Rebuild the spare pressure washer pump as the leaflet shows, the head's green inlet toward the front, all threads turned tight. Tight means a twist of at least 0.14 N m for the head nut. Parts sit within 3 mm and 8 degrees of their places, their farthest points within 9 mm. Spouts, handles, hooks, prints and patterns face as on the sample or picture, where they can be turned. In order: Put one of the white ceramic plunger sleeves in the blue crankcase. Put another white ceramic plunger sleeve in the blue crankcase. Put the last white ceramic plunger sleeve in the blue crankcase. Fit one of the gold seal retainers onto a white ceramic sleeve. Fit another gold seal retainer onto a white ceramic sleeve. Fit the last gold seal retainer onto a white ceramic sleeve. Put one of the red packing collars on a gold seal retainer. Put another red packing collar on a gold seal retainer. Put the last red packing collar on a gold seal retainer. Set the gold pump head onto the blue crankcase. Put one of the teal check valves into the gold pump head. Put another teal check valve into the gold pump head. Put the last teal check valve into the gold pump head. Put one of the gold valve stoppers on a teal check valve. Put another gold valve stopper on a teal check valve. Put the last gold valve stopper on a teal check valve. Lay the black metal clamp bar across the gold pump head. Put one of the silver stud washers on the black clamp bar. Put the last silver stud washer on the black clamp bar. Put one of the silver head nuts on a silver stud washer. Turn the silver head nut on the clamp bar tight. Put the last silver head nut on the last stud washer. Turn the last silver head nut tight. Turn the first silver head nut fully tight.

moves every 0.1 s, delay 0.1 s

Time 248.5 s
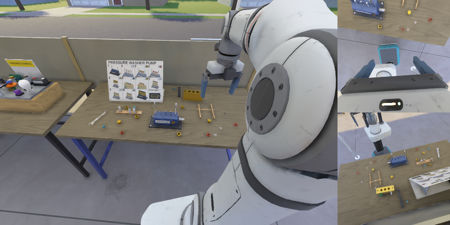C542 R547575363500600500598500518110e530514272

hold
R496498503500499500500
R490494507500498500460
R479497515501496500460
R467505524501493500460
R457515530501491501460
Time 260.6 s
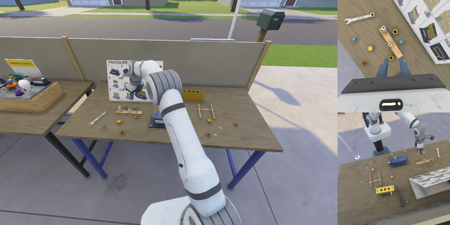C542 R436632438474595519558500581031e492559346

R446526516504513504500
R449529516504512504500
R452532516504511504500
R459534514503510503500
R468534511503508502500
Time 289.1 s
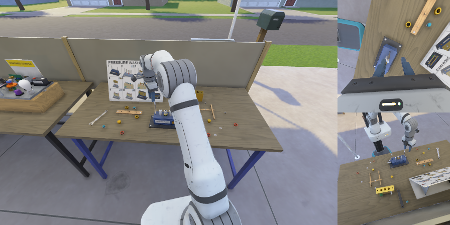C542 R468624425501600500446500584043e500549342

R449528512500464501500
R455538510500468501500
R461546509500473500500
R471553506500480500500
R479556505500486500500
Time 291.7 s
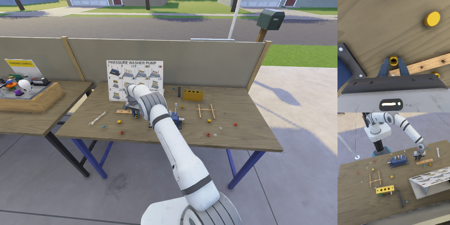C542 R441670432500600500406500534026e483583355

R501477499500501500500
R505461499500503500500
R511451498500506500500
R518447497500511500500
R523447495500514500500
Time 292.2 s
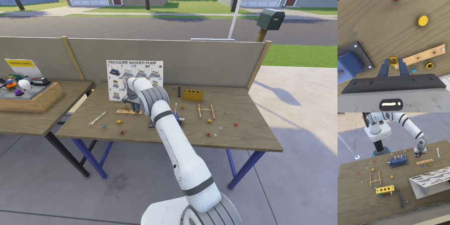C542 R445652431500600500409500541026e487571351

R528451494500517500500
R532456493499519500500
R534462493499521500500
R534467493500520500500
R534472493500520499500
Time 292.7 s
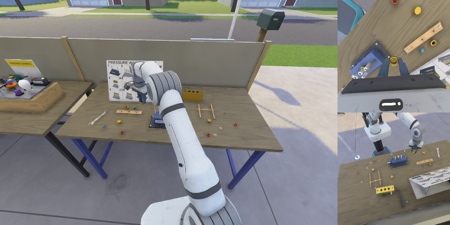C542 R458633428499600500425499566026e495557346

R534476492500520499500
R534480493499521500500
R533483493500520500500
R534486493500520500500
R533489492500520499500
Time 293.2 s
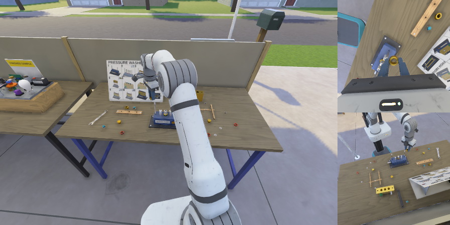C542 R477622423500600500455500589026e507543338

R534493493500520500500
R534497493500520500500
R534503493499520500500
R533508493499520499500
R531520493500519499500
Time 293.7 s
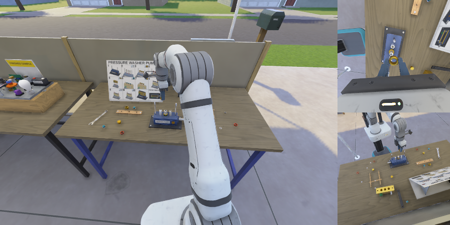C542 R494622420500600500488500599026e515537334

R529529493500518500500
R522536494500513500500
R513538497500508500500
R505532499
R502522500
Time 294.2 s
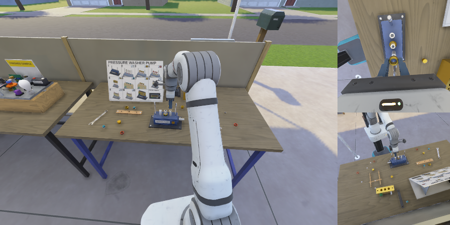C542 R503638418500600500508500600026e518539336

R500511500
hold
hold
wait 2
R500500500
R501502500
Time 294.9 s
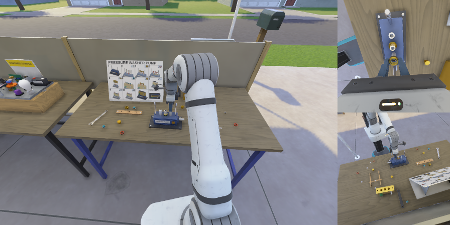C542 R503641418500600500508500600026e518540337

R501506500
R500510500
R500514500
R500516499
R500518499
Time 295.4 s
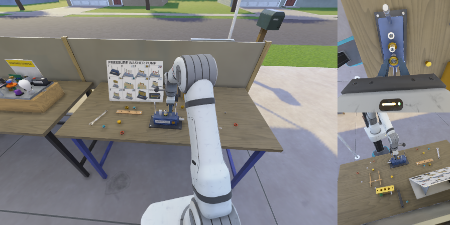C542 R503646418500600500508500600026e517541339

R500518499
R500517500
R500516500
R500515500
R500511500
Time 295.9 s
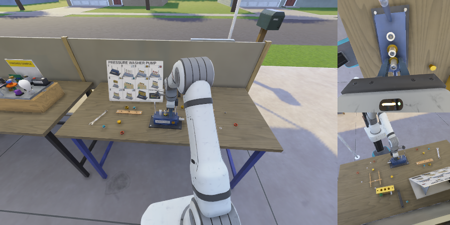C542 R503653418500600500508500600026e517544342

hold
hold
R500505500
R500501500
R500500500
R500500500500500500510
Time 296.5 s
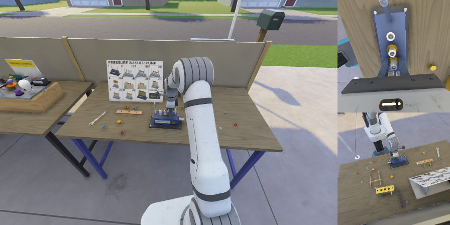C542 R503652418500600500508500600026e517544342

R500500500500500500509
hold
hold
hold
hold
R500489500
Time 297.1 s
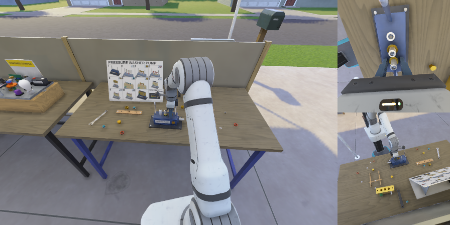C542 R503653418500600500508500600035e517544342

R498477500500501500500
R493462499500503500500
R486455497500505500509
R475453496500510500500
R465457494500514500500
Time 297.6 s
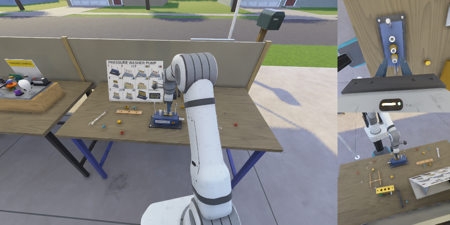C542 R498635417500600500515500599037e516538335

R456466492500517500500
R451474491500519500500
R448483490500520500500
R447490490499520500500
R448497490499520500500
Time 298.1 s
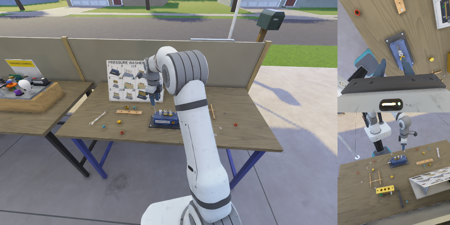C542 R476623413500600500543499590044e508536331

R448501490500520501500
R448507491500520501500
R448512490500520500500
R448520491500520500500
R449525490500520500500
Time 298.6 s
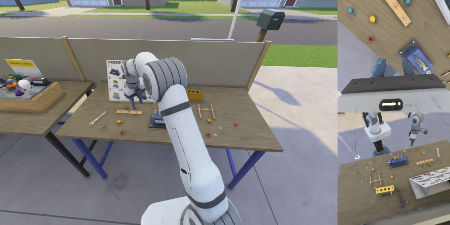C542 R448627408501600500573500568044e493543332

R454532491500519501500
R458538492500517501500
R465546493500513501500
R472550494500510500500
R483549497501507500500
